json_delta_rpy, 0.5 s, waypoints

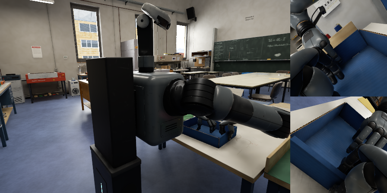R 586 -82 829, -1 -7 -100, -9 99 -7, 3, tips 17 30 124, 24 49 121, 6 49 119, -13 48 114. L 581 34 831, 3 -38 -92, -5 92 -38, 88, tips 17 37 106, 25 -68 125, 6 -68 124, -14 -68 121. Base. Camera -327 -503 1292, 58 79 -22, 80 -59 -2

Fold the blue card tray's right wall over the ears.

{"right": {"position": {"x": 0.8, "y": 1.5, "z": -6.3}, "rotation": {"roll": -4.4, "pitch": -0.6, "yaw": -0.5}, "grip": 0.00, "thumb": {"thumb_x": 0.6, "thumb_y": 12.7, "thumb_z": -7.4}, "index": {"index_x": 0.0, "index_y": 0.2, "index_z": -1.3}, "middle": {"middle_x": 0.0, "middle_y": 1.4, "middle_z": -1.0}, "ring": {"ring_x": 0.0, "ring_y": 0.8, "ring_z": -0.9}}, "left": {"position": {"x": -0.3, "y": -1.6, "z": -3.8}, "rotation": {"roll": -1.1, "pitch": 0.1, "yaw": 0.1}, "grip": 0.89, "thumb": {"thumb_x": 0.6, "thumb_y": -2.5, "thumb_z": 2.7}, "index": {"index_x": 0.2, "index_y": 0.1, "index_z": 0.0}, "middle": {"middle_x": 0.0, "middle_y": 0.2, "middle_z": 0.8}, "ring": {"ring_x": 0.2, "ring_y": 0.1, "ring_z": 0.0}}}
